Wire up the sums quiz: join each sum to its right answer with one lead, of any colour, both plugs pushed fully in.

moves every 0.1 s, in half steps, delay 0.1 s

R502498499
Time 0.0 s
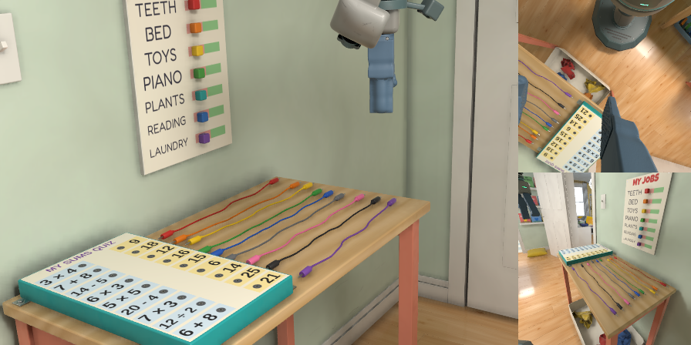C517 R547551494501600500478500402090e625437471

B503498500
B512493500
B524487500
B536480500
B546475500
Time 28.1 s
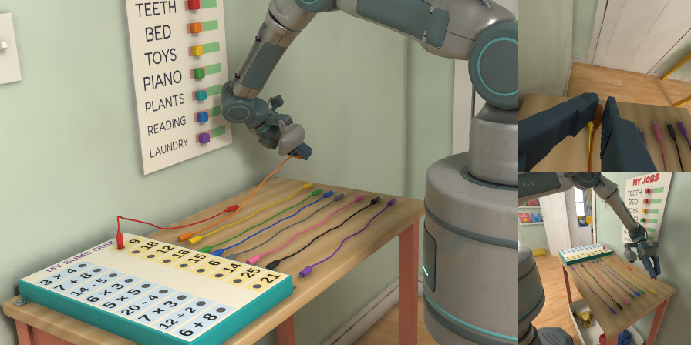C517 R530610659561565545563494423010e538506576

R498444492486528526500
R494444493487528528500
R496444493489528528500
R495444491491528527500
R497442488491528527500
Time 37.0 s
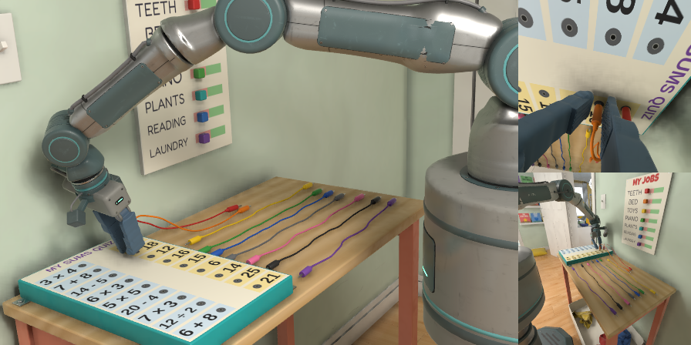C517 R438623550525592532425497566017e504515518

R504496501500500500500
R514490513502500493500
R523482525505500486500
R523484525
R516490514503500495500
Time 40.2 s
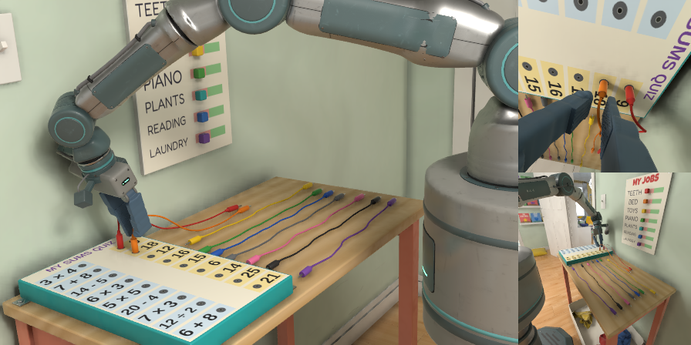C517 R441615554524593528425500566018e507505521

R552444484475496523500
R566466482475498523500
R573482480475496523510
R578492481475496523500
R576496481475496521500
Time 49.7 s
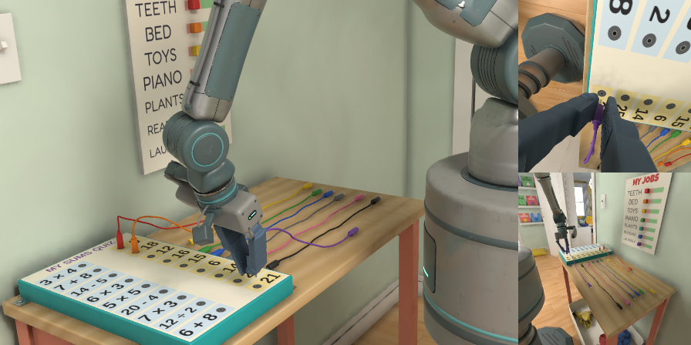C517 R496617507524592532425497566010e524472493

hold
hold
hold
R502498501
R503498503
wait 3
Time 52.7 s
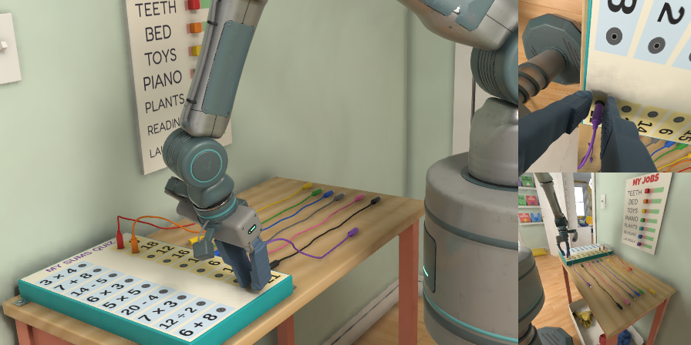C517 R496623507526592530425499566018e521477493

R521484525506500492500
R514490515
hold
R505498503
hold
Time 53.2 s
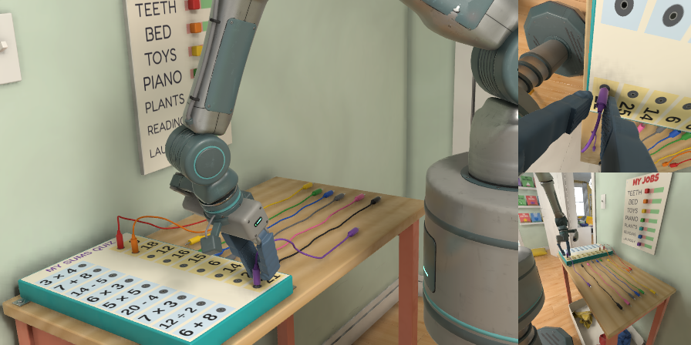C517 R500621512530589534425500566018e521476494

R502498501500500500482
hold
hold
hold
hold
hold
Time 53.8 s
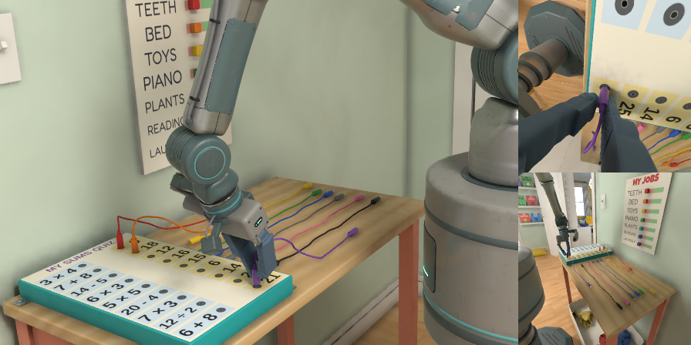C517 R500621512530589534425500566011e521476494

R502502499
R502510499
R502520499
R502526499
R502524501
hold
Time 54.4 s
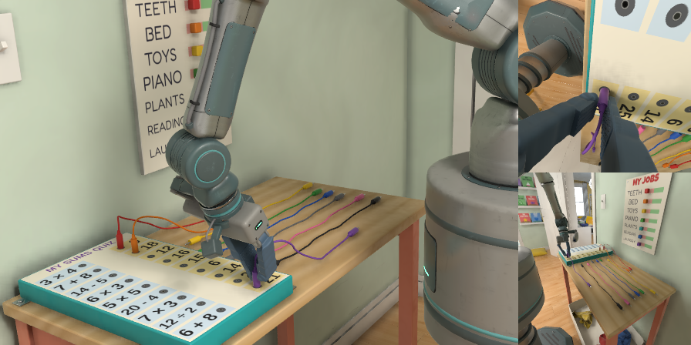C517 R500622512530589534425500566011e520477494

hold
R501514502
R502506501502500499510
R502504501502500501507
hold
hold
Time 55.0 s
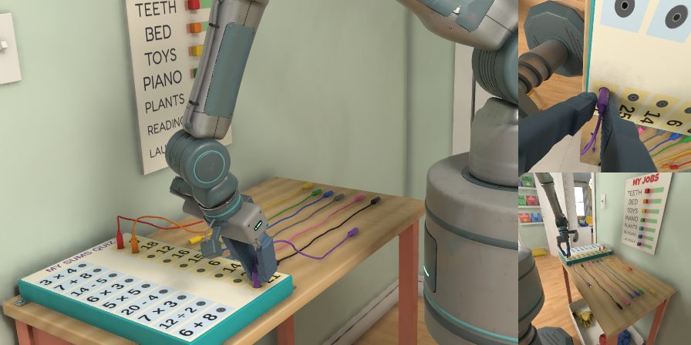C517 R500622512530589534425500566017e520478494

R502492499
R498478501495500505500
R496462501489500511500
R495450504480500518500
R495450505475498523500
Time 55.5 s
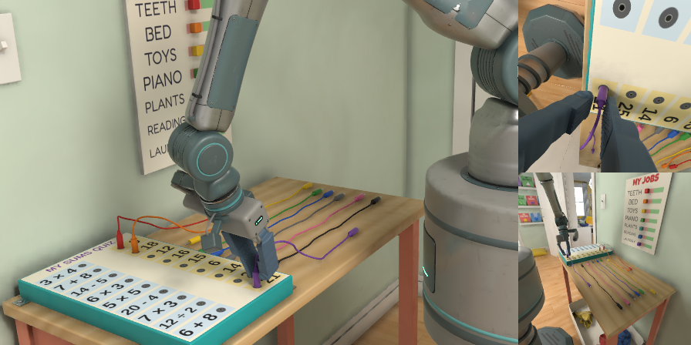C517 R499619512527591531425499566017e523473496

R497452511472498528500
R500454516472498528500
R501462520473498524500
R502472522479496520510
R502484522482498517500
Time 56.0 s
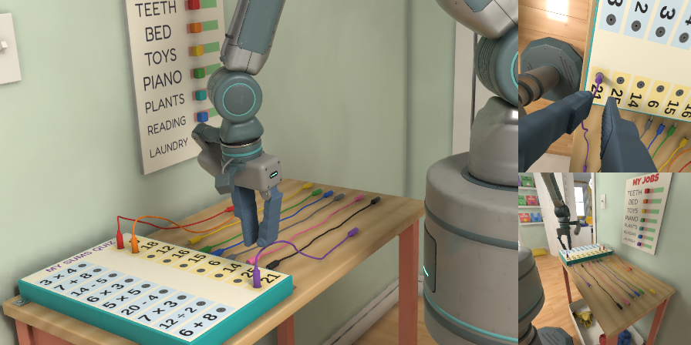C517 R499608514505599509424498565017e538458507

R503488520485498514500
R505492517489498511500
R504492515490498509500
R504494515490498509500
R504496515492498508500
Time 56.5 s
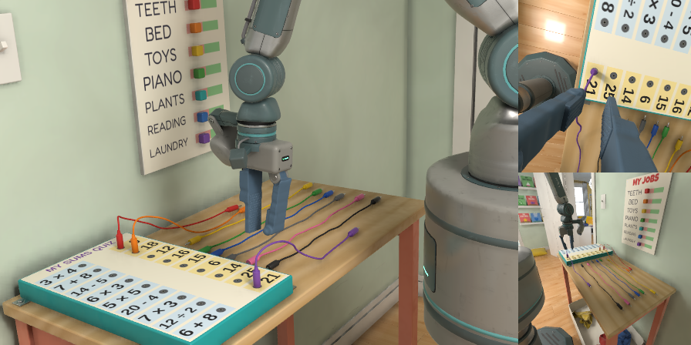C517 R499605519493600496423497564027e544454514

R506498513492498508500
R503498512492500508500
R503498512492500508500
R503498512492498508500
R505498511492498508500
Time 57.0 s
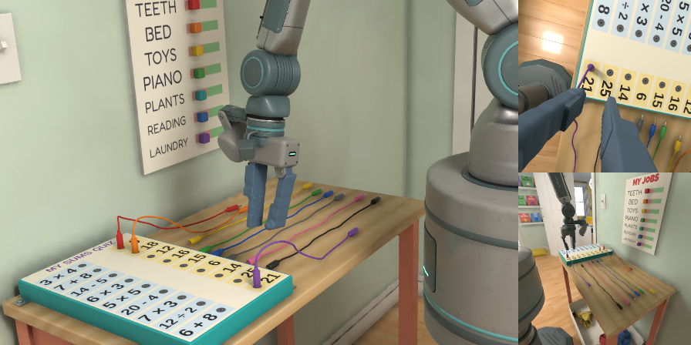C517 R499605523486598489423496564027e546453520

R506500513492498508500
R506500513492498508500
R504500515490498509500
R505500517489498511500
R506502521487498512500
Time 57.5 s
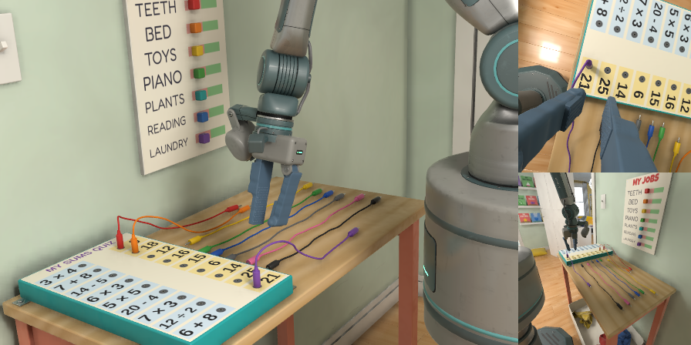C517 R500605527479596481422496563027e547454526

R507502525485498514500
R506504529482498519500
R508510535477496523500
R509516539474496526500
R509522539470496527500
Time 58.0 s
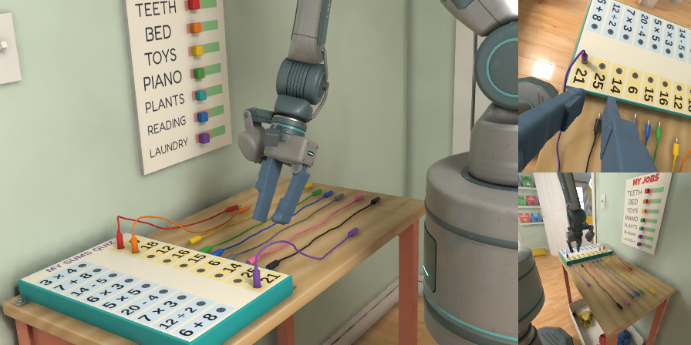C517 R502607534467588466422495562027e548459540

R509526535471496529500
R508532529471494529500
R506536523472494526500
R504542514472494526500
R504542507472496526500
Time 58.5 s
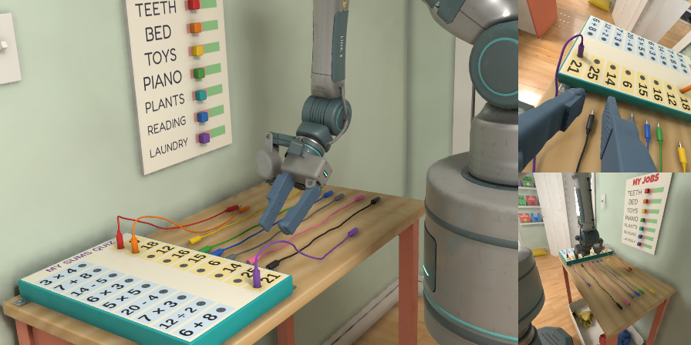C517 R503614542450565443421492560027e548478566

R502538501473496522500
R502530499478496518500
R501524498485498514500
R501518498490500509500
R501508498495500505500
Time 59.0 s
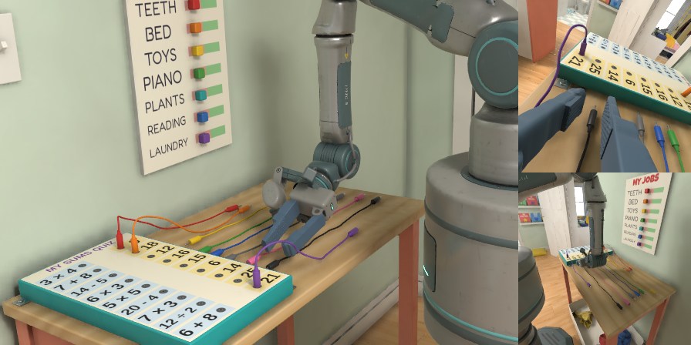C517 R504624543443542429420491559027e547502581

hold
hold
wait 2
R499498498
R499498496
R499498496
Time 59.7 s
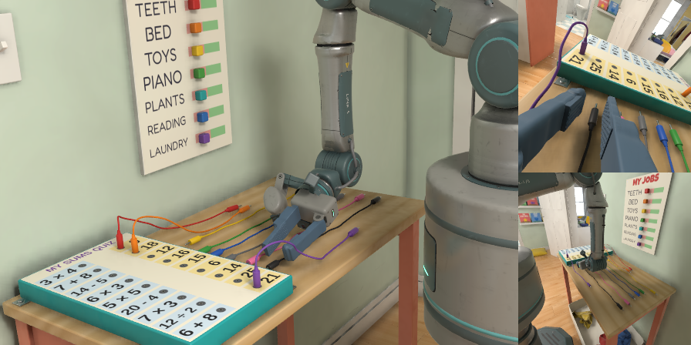C517 R504625543442539429420490560027e547505583

hold
hold
R499502496500500500490
R496508493
R496516493
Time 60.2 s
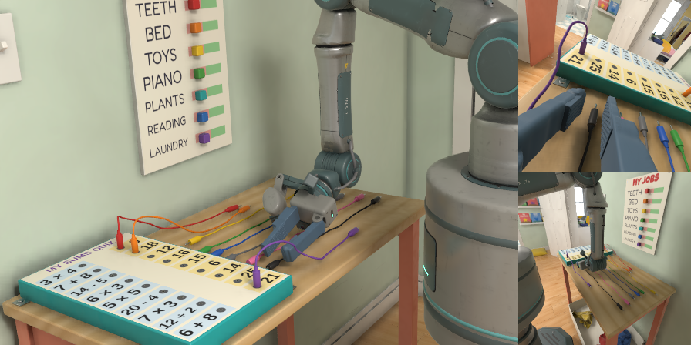C517 R503626542442539428420490560026e546506582

R498518492
R500518494
R499514496
hold
hold
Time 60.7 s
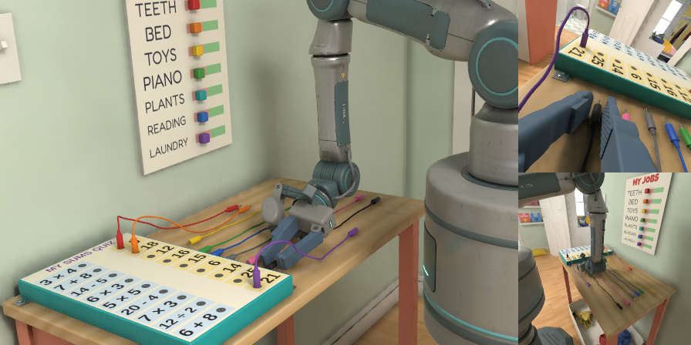C517 R502630542442538428420490560017e545510583

R501500498502500499483
hold
hold
R500500500
hold
hold
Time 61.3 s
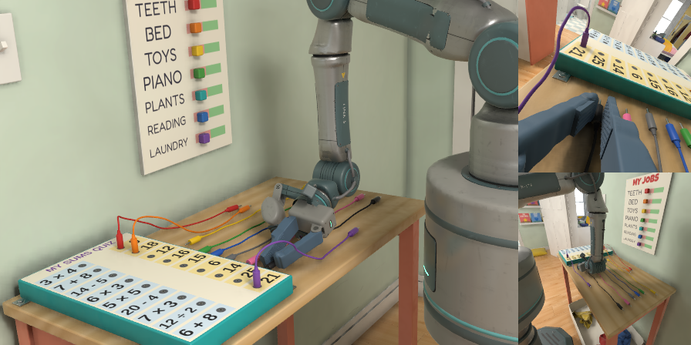C517 R503630541442539428420490559010e545510583

hold
R500500500500502500500
hold
hold
R501486498505500495500
R503472495511502487500
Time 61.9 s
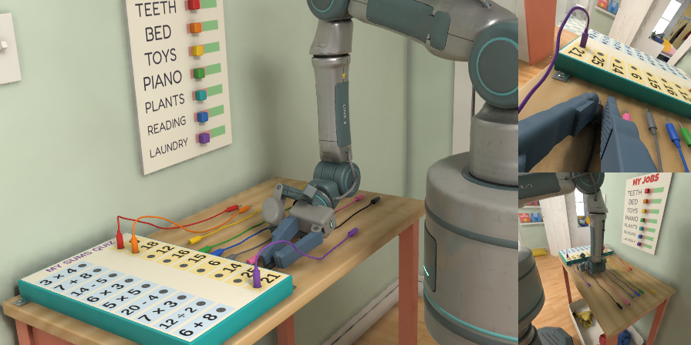C517 R503630542442539429421491560010e545510583

R504462493515504477500
R506464490519504470500
R505466488522502465500
R506466486522500465500
R506466484522500467500
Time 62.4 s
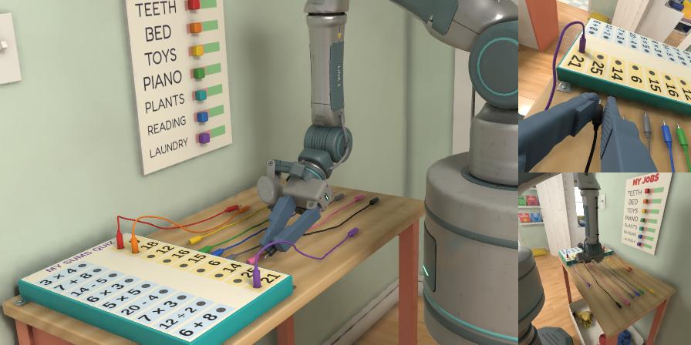C517 R503622540452562438421500561010e544490572

R505468480524500467500
R499472475525500468500
R494476471525498468500
R492484469523498471500
R490488470522498475500
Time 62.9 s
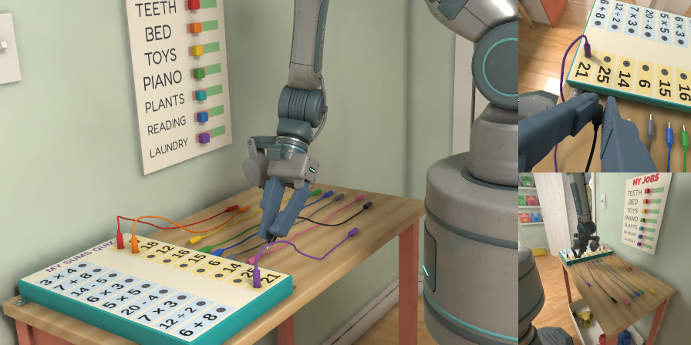C517 R503615535473584454422509562010e542470551

R488494472521498480500
R487494476520498482500
R488496478519500485500
R490496480517500485500
R493498481515500488500
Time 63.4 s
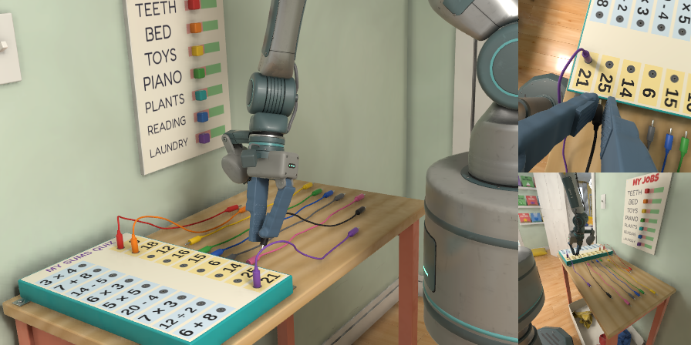C517 R500614529489595470423511563010e539464535

R491500484515498488500
R492498486513500488500
R492498486514500490500
R494498485514500490500
R492498486516500491500
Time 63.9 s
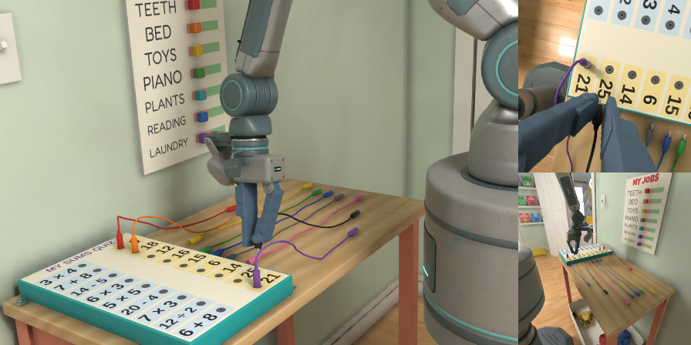C517 R497614525499598482424510564010e536463526

R492500486516500489500
R492500486516500489500
R490500486518500489500
R489498484520500490500
R489500482522500490500
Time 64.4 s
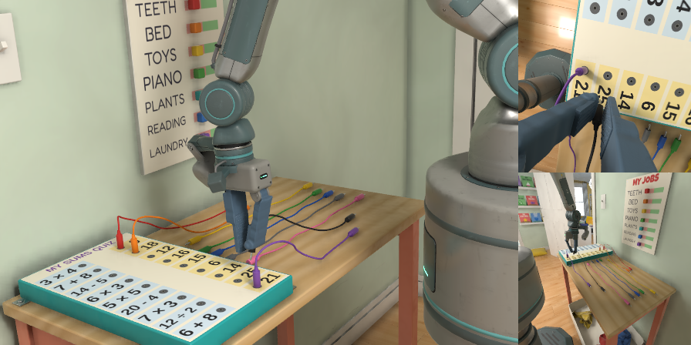C517 R494615521508600497424508565010e532464517

R488500480524500487500
R486502479527500486500
R484504478529500486500
R484504479530502488500
R487504483526502489500
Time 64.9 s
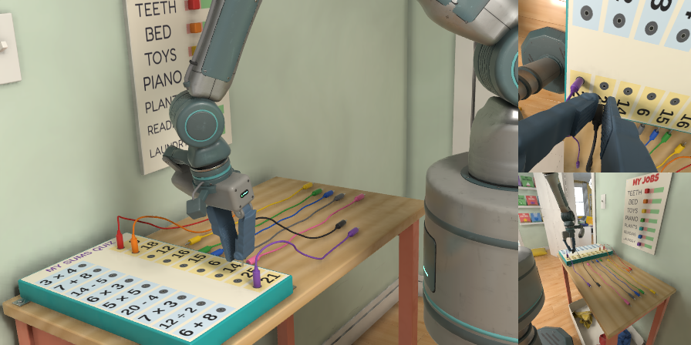C517 R490616516519596520424501566010e526469505

R490502486519502493500
R493502489513502494500
hold
hold
hold
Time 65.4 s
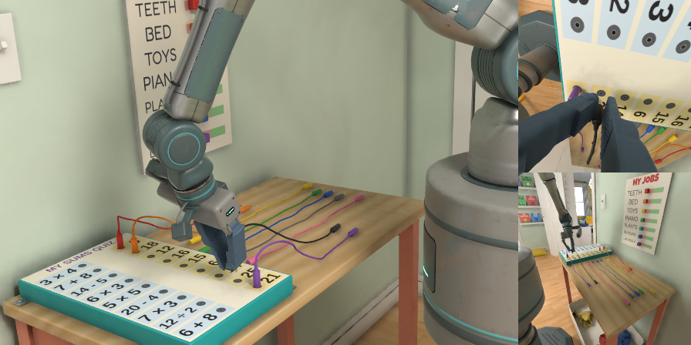C517 R488617513524591532425496566010e521475497

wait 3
R502498501
hold
hold
R502508501
R504518501
R502520501
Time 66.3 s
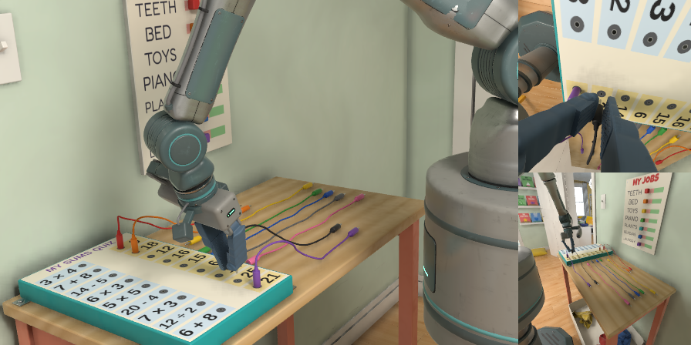C517 R488619513524592532425497567010e520477497

R502512501
R502510501
R502512501
hold
hold
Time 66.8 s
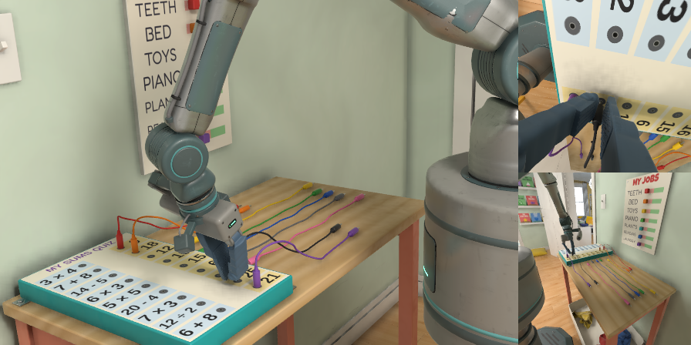C517 R488622513525591532425497567010e519479497

R501502502498500501500
hold
hold
R502508499
R502512499
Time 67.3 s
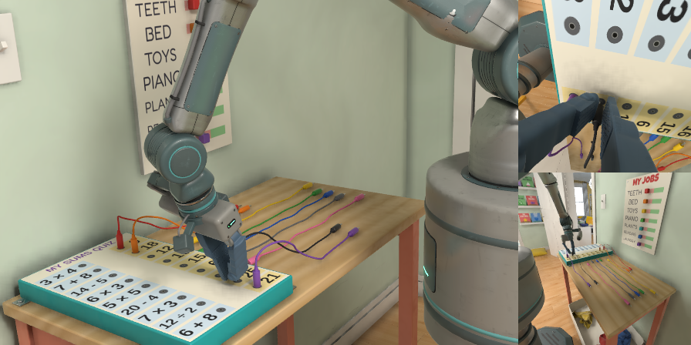C517 R488622513525591532425497567010e519479497

hold
hold
R502502501
R502500501499500502510
R502500501501500502508
hold
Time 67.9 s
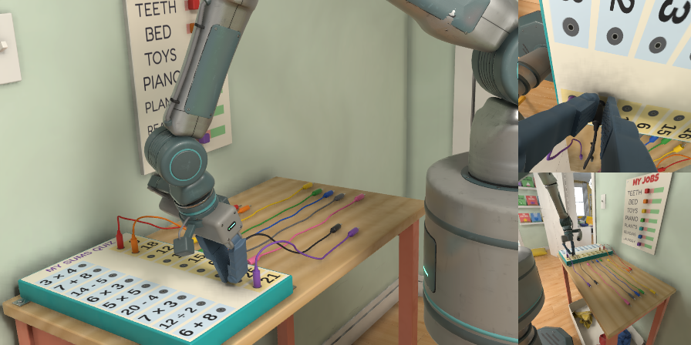C517 R488623513525592532425497567010e518480497

hold
R505496503499500498500
R514488515500500494500
R524482527503500489500
R521484525504500491500
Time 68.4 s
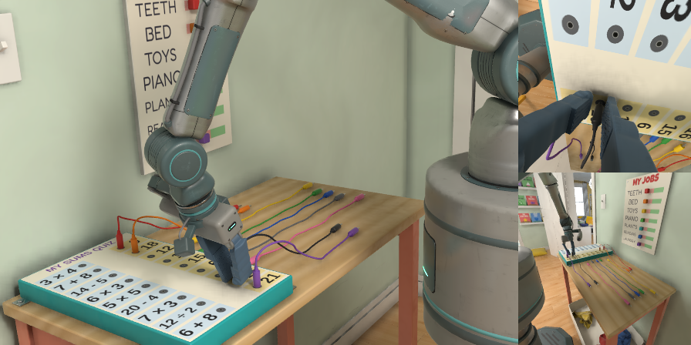C517 R489623514526591532425498566018e518480497

R514490515
hold
hold
hold
R500498500500500500482
hold
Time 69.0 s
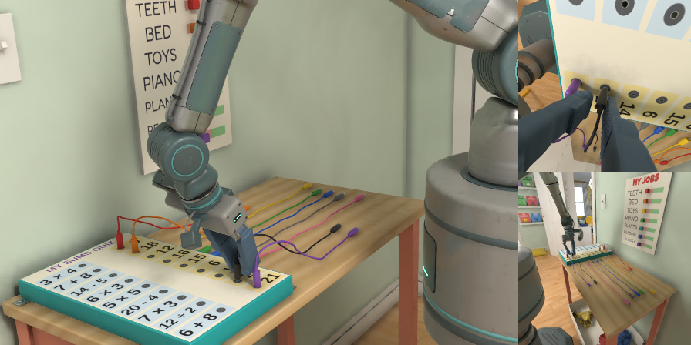C517 R492621518530589534425500566018e519479499

hold
R502498501
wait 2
R502502501
R502510501
R502520501
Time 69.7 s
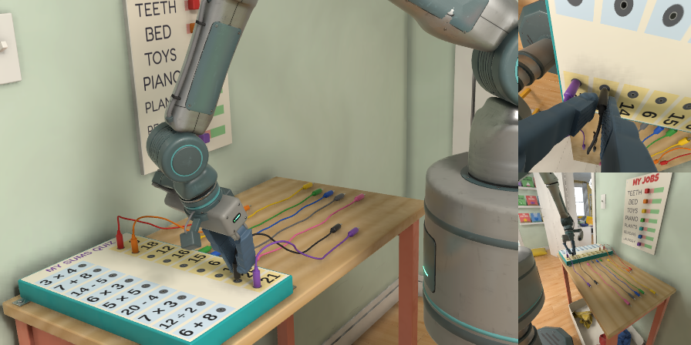C517 R492621518530589534425500566011e519479499

R502528501
R502528501
hold
hold
R502512501
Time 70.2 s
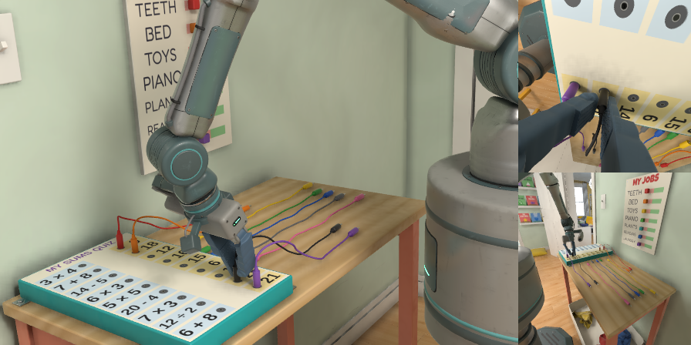C517 R492622518530589534425501566011e517481499

R502506501500500500510
R502504501500500500507
hold
hold
R502492499501500502500
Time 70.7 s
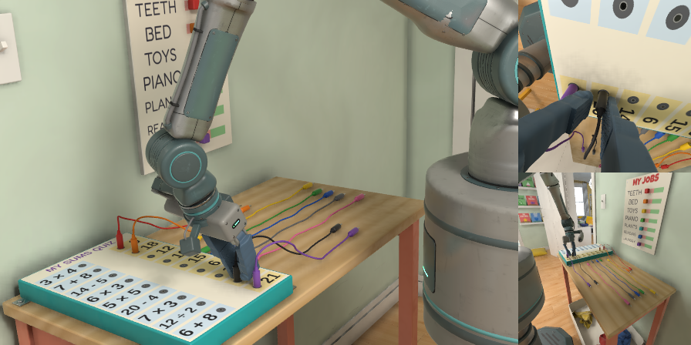C517 R492623518531589533425501566018e517481499

R500478500495500505500
R496462501491498511500
R495452504482498519500
R495448504476498525500
R497450511472498528500
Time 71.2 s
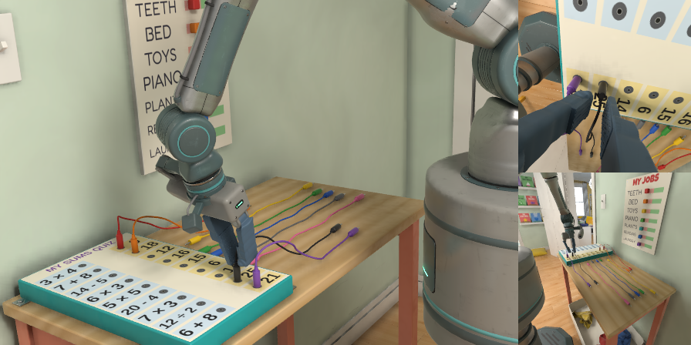C517 R490616518521594526425499566018e523473501

R498454517472498526500
R500462523473498524500
R501470525477498521510
R502480524482498517500
R504486522486498516500
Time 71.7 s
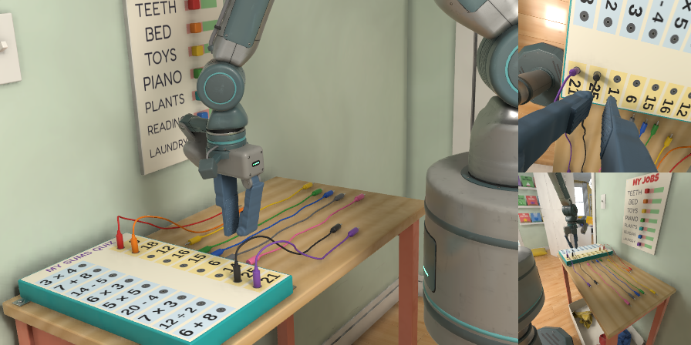C517 R490606522500600504424498565018e537459512

R505492519487498514500
R505494519487498512500
R503496518488498509500
R503496518490498509500
R504496515491500511500
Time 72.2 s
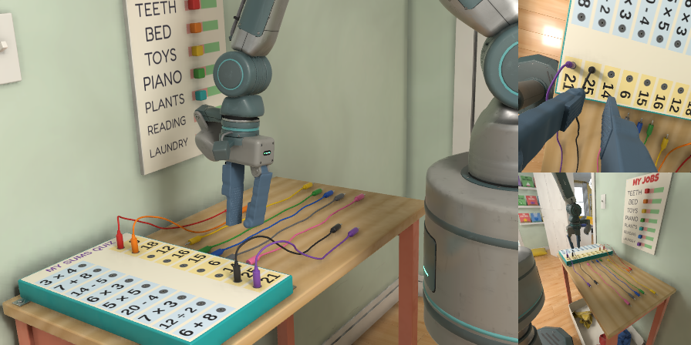C517 R490605528490599492423497564028e541457520

R506498515491500511500
R504498515491498511500
R504500515490498509500
R504500515490498509500
R505500517489498511500
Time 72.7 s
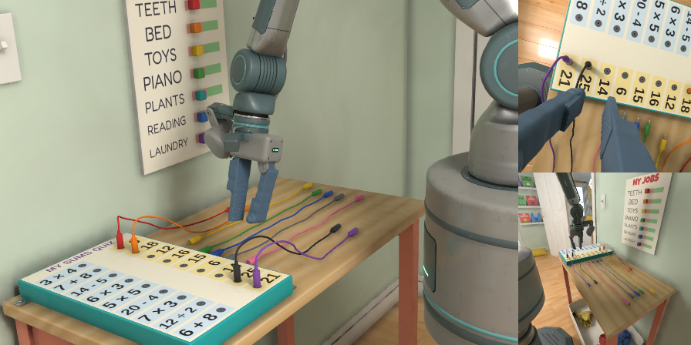C517 R491605532481597483423496564028e544457526

R505500519487498512500
R506502521487498514500
R505504526486498516500
R506504529482496517500
R506508536477496521500
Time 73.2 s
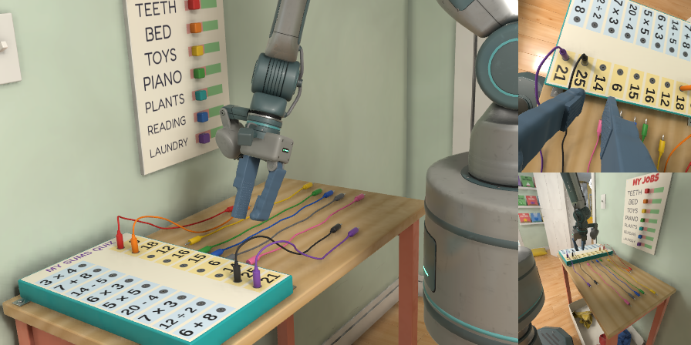C517 R492606538471591471423495563028e545459536

R506514538474496526500
R509522539472496528500
R508526535472496528500
R508532529470496527500
R506536521470496527500
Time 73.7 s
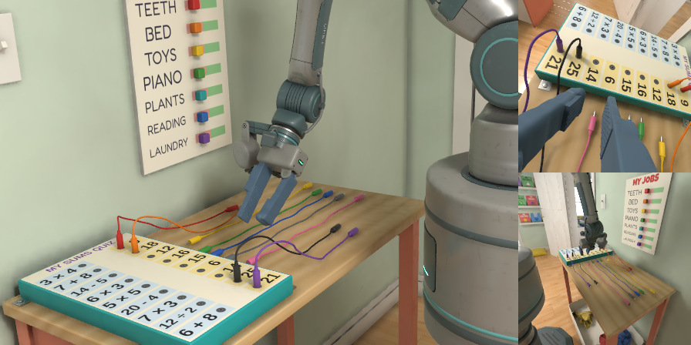C517 R494611547454573450422493562028e545471557

R504542515472494526500
R502542508472494526500
R502538501475496523500
R502532499480498518500
R501524498485498514500
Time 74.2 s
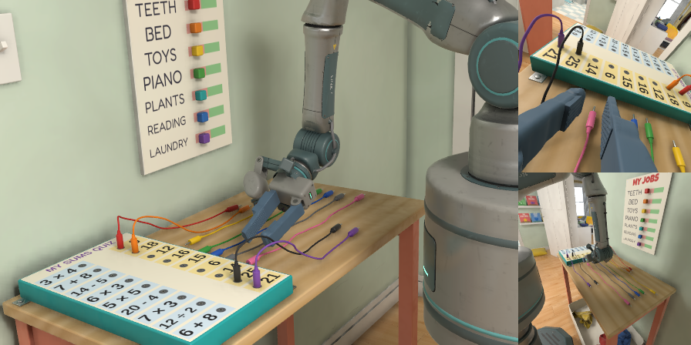C517 R494622550443547432421491560028e545496577

R501516498491498511500
R501508498495500505500
hold
R499498498500500500500
hold
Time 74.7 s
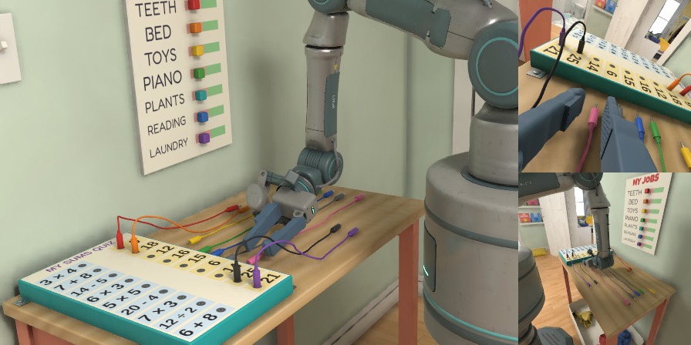C517 R495625550441539429421490560028e544506581

hold
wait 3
R501496496
hold
hold
hold
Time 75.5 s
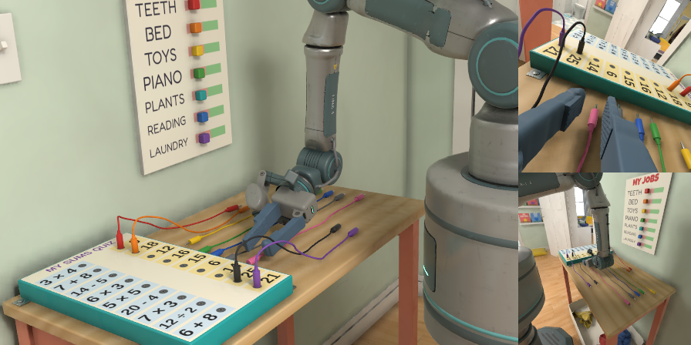C517 R494625550442539429421490560028e544506581

R499504496500500500490
R496508495
R496514493
R496518493
R498518494
R499512496
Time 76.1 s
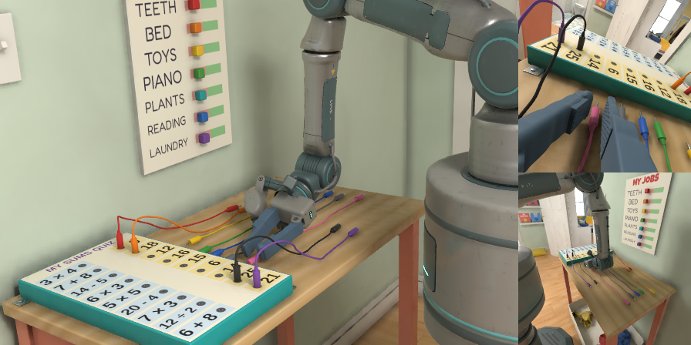C517 R493628549442539429420490560018e543509581

R501506498
hold
R502500499500500500482
hold
hold
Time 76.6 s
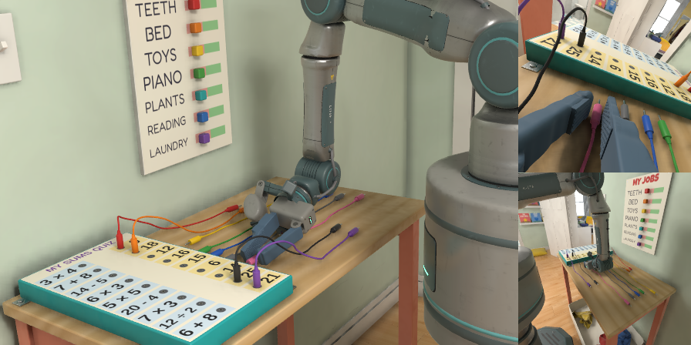C517 R493630548442538428420491560016e542511581

hold
hold
hold
hold
hold
R501486498507500494500
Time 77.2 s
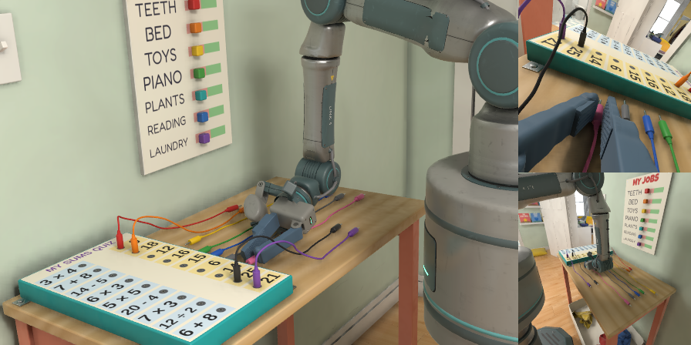C517 R493630548442538428420491560010e542511581

R503472495511502487500
R506462492515504477500
R508464490519504470500
R507464488522502465500
R508466483522500465500
